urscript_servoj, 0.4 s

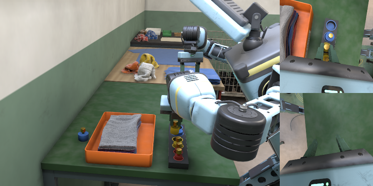R joints 115 64 -57 135 112 -104 145, 345 -246 156, -4 14 -99, 94 34 1, 61. L joints 127 60 -90 132 -76 63 -19, 396 141 93, 2 -49 -87, -100 -2 -1, 17. Torso joints 335. Base. Camera 395 1073 530, 13 -93 -33, -99 -15 2
servoj([2.0126, 1.1133, -0.9945, 2.3556, 1.9631, -1.8121, 2.5341]) # right
rq_move(114) # right
servoj([2.2203, 1.0492, -1.5779, 2.2993, -1.3318, 1.0995, -0.3398]) # left
rq_move(216) # left
set_torso([0.335])
set_base([0.000, 0.000, 0.0000])

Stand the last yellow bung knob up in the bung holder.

servoj([2.0076, 1.1143, -0.9974, 2.3574, 1.9581, -1.8092, 2.5326]) # right
servoj([2.1989, 1.0602, -1.6238, 2.3288, -1.3676, 1.0672, -0.3602]) # left
rq_move(255) # left
set_torso([0.337])
